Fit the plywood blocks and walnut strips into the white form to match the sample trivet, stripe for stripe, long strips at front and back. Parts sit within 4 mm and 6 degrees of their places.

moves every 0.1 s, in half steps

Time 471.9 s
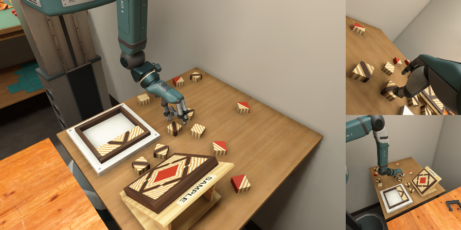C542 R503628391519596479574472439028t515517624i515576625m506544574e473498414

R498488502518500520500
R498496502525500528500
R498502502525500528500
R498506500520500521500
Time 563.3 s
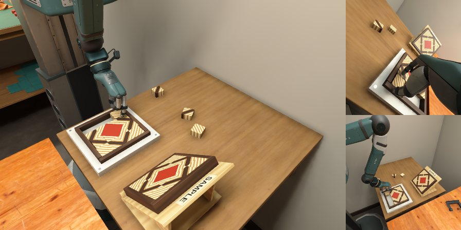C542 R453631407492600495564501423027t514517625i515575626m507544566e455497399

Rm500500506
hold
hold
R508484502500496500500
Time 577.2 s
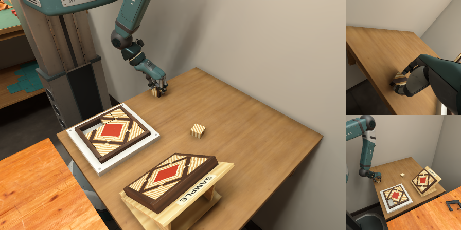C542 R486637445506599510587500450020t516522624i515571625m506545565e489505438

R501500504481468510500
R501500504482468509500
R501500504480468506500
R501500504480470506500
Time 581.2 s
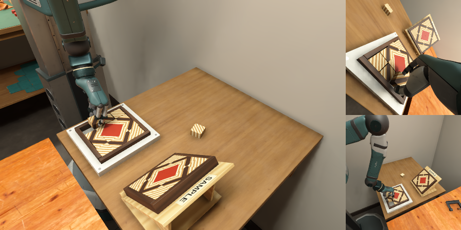C542 R438629394475596490565509424020t514522624i515571625m506545565e438491393

R501508504491500496500
R499508506489500496500t502508499i501493499
R499506506489500496500t501506499i500494499
R499504504t500502500i500498500
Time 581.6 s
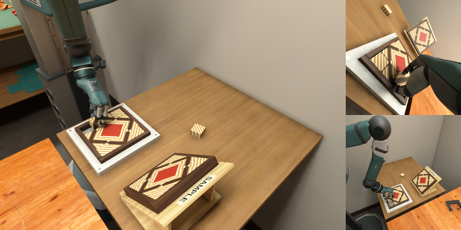C542 R438631394478596483565501424020t515522624i515571625m506545565e439497391

Rt499499500i500501500
Rt499497500i500503500
Rt499497500i500503500
Rt500498500
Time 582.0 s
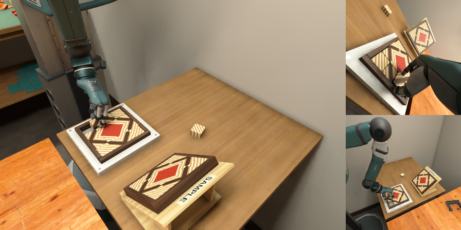C542 R438631394479596482565500424024t514520624i515574625m506545565e439498391

Rt500498500m500499503
Rt501499500i500501500m500499505
Rt501499500m500500506
Rm500500506
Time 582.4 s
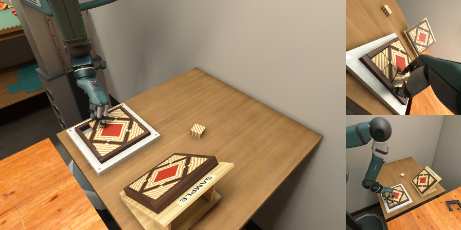C542 R438631394479596482565500424026t515518624i515575625m506544569e439498391

Ri500501500
Rm500500503
hold
R498500498498500500500m500500501
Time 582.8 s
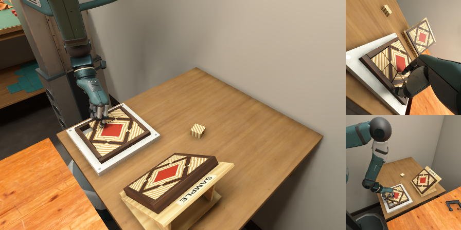C542 R438631394479596482565500424027t515518624i515576625m506544574e439498391

R494496480486500499500
R490492461474502497500
R487496452468504495500
R490504457469504494500
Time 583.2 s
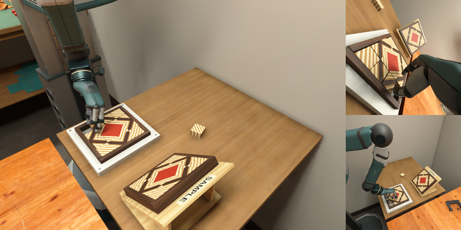C542 R436630387480593468564487424027t515518624i515576625m506544574e436503389

R495512474473502494500
R499516494481500494500
R503512507
R506504509499500496500
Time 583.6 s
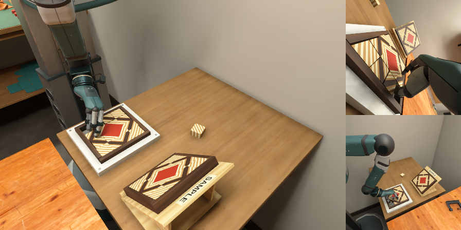C542 R436632384484588456562474426027t515518624i515576625m506544574e436513388

R509500508503500496500
R509500508
R507500506502500498500
hold
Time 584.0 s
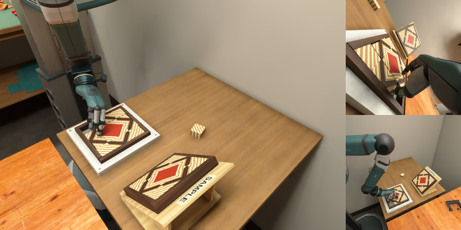C542 R438633386486589457562474426027t514518624i515576625m506544574e437513388

R500500500500500500500
Rt502499500
hold
R498498500
R496492497498500502500t503499500
R498478498
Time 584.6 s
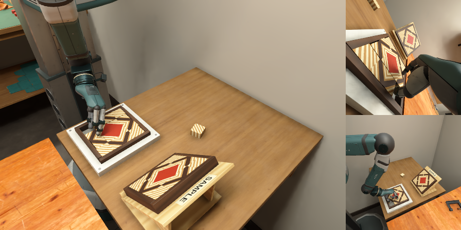C542 R437631385485589456563474426027t516517624i515576625m506544574e437513388

R511464498502498500500t501500500
R541462500507490497500t499500500
R573468503511484496500
R597476504515480497500
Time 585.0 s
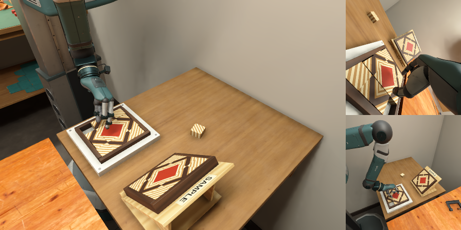C542 R448624386490591460568477430028t515517624i515576625m506544574e443502392

R609484504517478495500
R616490504517480495500
R616494504517480497500
R617498506516482499500
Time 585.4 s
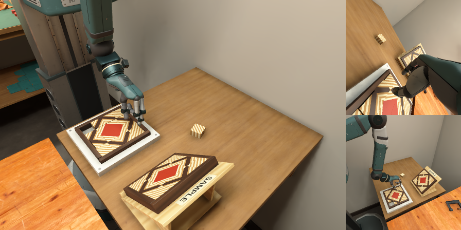C542 R472623386497596471577484439028t515517624i515576625m506544574e456490403

R617500506516484499500
R617502506516486499500
R617504506516488501500
R617508508516490501500
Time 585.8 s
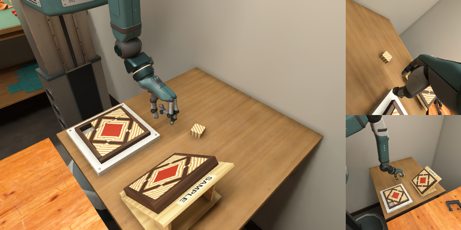C542 R496624388498598482583492445028t515517624i515576625m506544574e466486413

R615510507516492501500
R605514505514494503500
R591514505512496502500
R568514506510498502500
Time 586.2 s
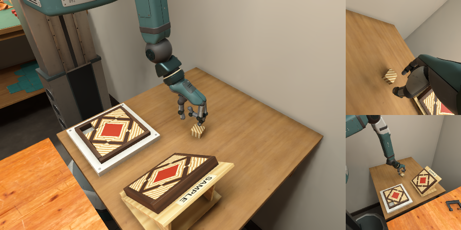C542 R516627389496600492585499448028t515517624i515576625m506544574e473489419

R548514506506498501500
R526510503
hold
hold
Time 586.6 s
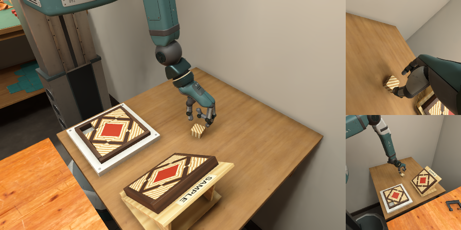C542 R521628389496600493586500448028t515517624i515576625m506544574e475492420

hold
hold
R500518500
R500536500
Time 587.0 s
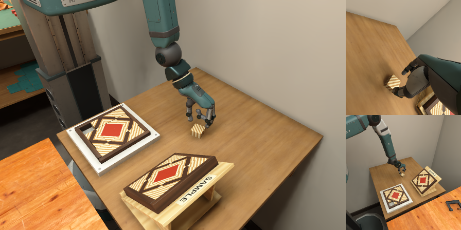C542 R521631389496600494586500448028t515517624i515576625m506544574e476493420

R500538500
R500530500
R500520500
R500512500
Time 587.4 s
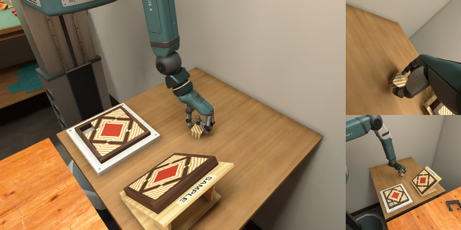C542 R521636389496600493586500448028t515517624i515576625m506544574e477499419

R500506500
hold
hold
Rt500505500i500495500
hold
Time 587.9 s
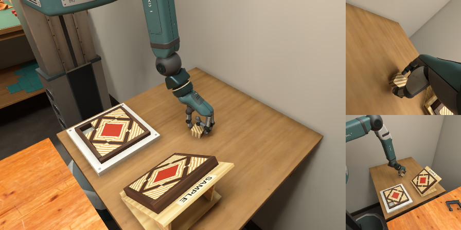C542 R521637389496600493586500448026t515518624i515575625m506544574e477500419

Ri500495500
Rt500504500i500495500
Rt500501500i501498500
Rt500505499i501494499m500500498
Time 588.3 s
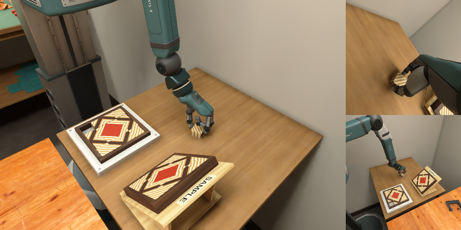C542 R521637389496600493586500448021t515521624i515572626m506544574e477500419

Ri501494499m500500497
Rt500507499i500492499m500500497
Rm500500497
Rm500500497
Rm500500497
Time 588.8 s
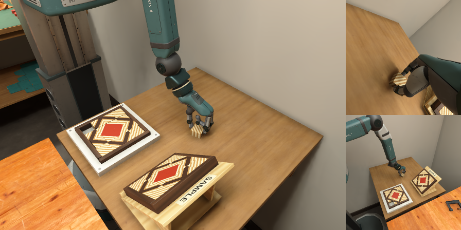C542 R521637389496600493586500448020t515521624i515570626m506544570e477500419

R500500500500498502500t501507499m500500497
R500500502493488505500
R502502502486476507500m500500497
R501502504482472509500
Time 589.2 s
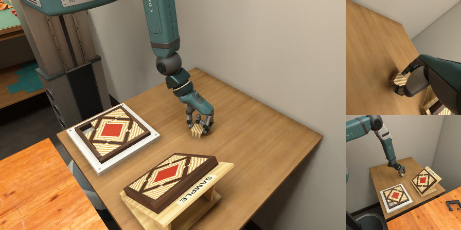C542 R521637389494599488590500456020t516521624i515570626m506544566e478500419

R499502504480470508500
R499502504478470508500
R499502506478470508500
R499502506476472505500
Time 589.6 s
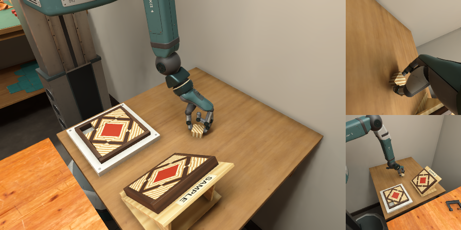C542 R521637390493595471597500476020t516521624i515570626m506544565e479500421

R499498504477474503500
R497480504485484503500
R489458502
R460446498500506500500
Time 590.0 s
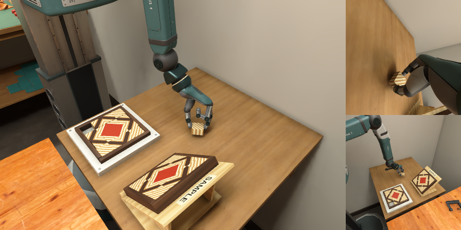C542 R520633390495591460599500488020t516521624i515570626m506544565e478497422

R425446497502512500500
R399456495504516501500
R385468494504520501500
R378478495504522501500
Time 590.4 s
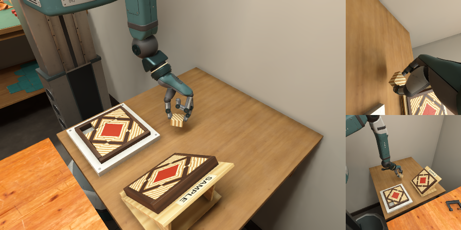C542 R504624390491592462598501479020t516521624i515570626m506544565e471486418

R376484495504524503500
R375490492504526503500t499507499m500501500
R373494492504528501500
R373498492504532501500
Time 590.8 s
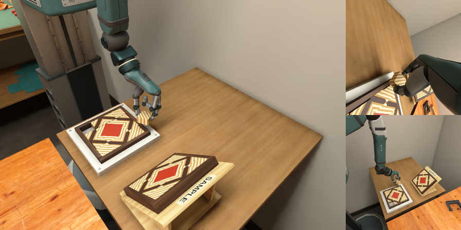C542 R475621389484593467592502460021t515521624i515570626m506544565e460482410

R373500492504532501500
R373504492504534503500
R375508492504536501500
R383512492504536501500
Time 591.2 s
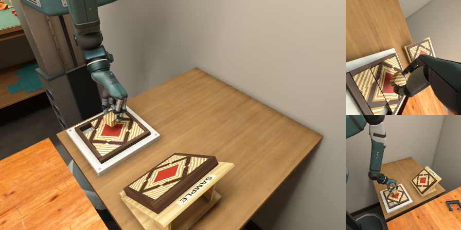C542 R449622389476594475579504439021t515521624i515570626m506545565e446484399

R395514493504534501500
R417516495502526500500
R442514496500518500500
R468510497500510502500
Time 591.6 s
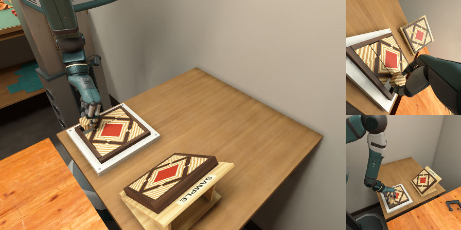C542 R432625388472594482565505424021t515521624i515570626m506545565e432488392

hold
hold
hold
R500506498504498503500
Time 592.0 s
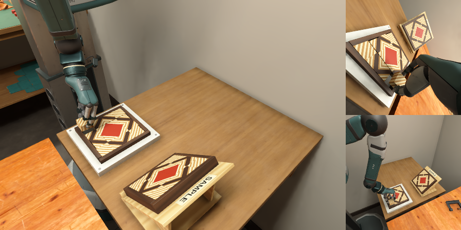C542 R431625388472594482564505423021t515521624i515570626m506545565e431489392

R502510498507498504500
R502514498505498503500
R502512498
R502510498498500500500
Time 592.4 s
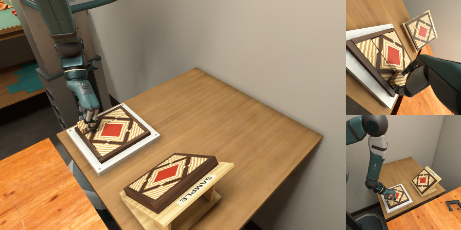C542 R431628388470594485565509425021t515521624i515570626m506545565e431490391

R502504498496500499500
R502504502490500498500
R501504506487500495500
R502502509487500495500
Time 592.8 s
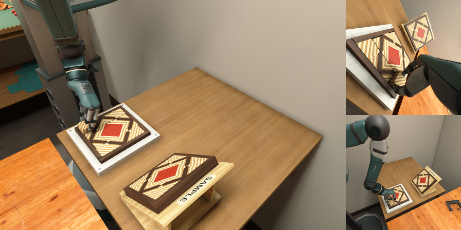C542 R431629388472594478565502424021t514521624i515570626m506545565e432494390

R504500509491500496500
R503504507
R502508502
R498510500t502507499
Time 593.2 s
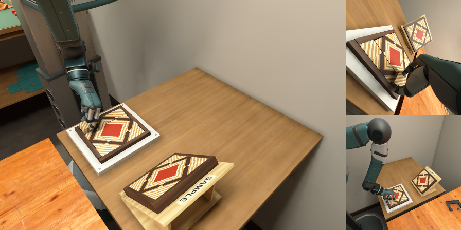C542 R432630389474593476565499424021t514521624i515570626m506545565e433498389

R496510499t501505499i501495499
Rt500502500i500498500
R498502500t499499500i500501500
Rt499497500i500503500
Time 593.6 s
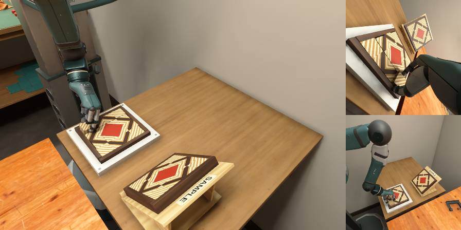C542 R431631389473593476565499424023t515520625i514571626m506545565e433499389

Rt499495500i500505500
R500500500t500496500
Rt500499500i500503500m500499503
Rt501501500m500499506
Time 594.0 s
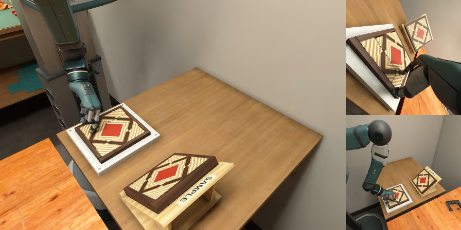C542 R431631389473593476565499424028t514517624i515576626m506544566e433499389

Rm500499507
Rt501501500i501500500m500500506
hold
Rm500500502
Ri500499499
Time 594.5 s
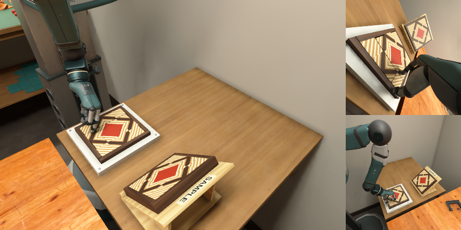C542 R431631389473593476565499424027t515518624i515576626m506543574e433499389

R500496500
R504476501
R512454502500498498500t500494500i500507500
R537436510504496493500t500487500i500514500
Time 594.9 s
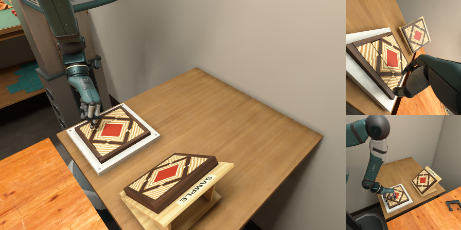C542 R432626389474593476566499425028t515517624i515576625m506543574e433494391

R564428517507494487500
R589434523510492484500i500508500
R605448526514492482500
R617460528516492481500
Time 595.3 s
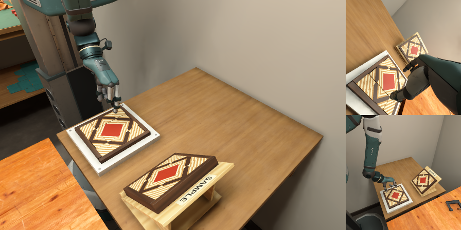C542 R453612394487598483569497428046t515505624i515589625m506543574e444476403

R621468529518494481500t500499500
R625478530520496482500
R624484532520496484500
R616492530517498485500
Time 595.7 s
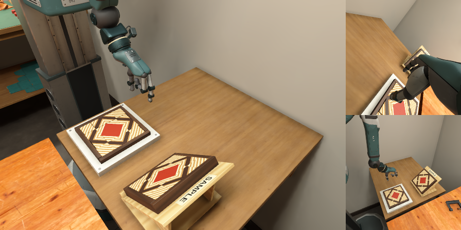C542 R478608401499600496571498430047t515504624i515589625m506543574e456468417

R605500528517500487500
R583506521514502491500
R558510516509502494500
R531508510
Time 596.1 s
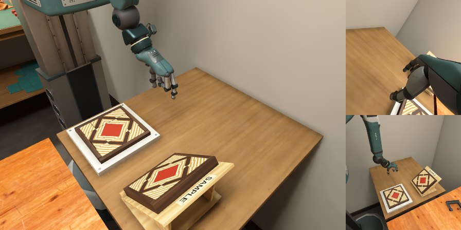C542 R494609405504600505570500429047t515504624i515589625m506543574e463469424

R511502504502500498500
hold
hold
hold
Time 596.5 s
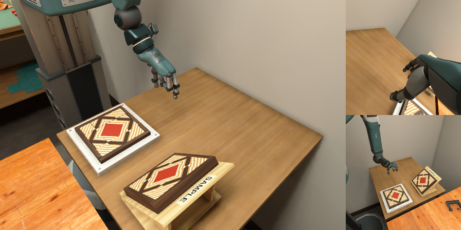C542 R494609405505600505570500429047t515504624i515589625m506543574e464469424

hold
hold
hold
hold
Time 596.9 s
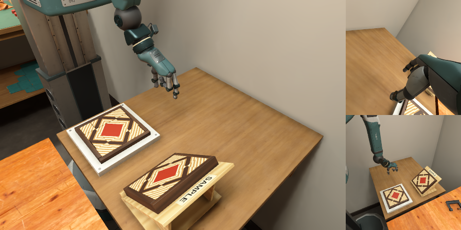C542 R494609405505600505570500429047t515504624i515589625m506543574e464469424

hold
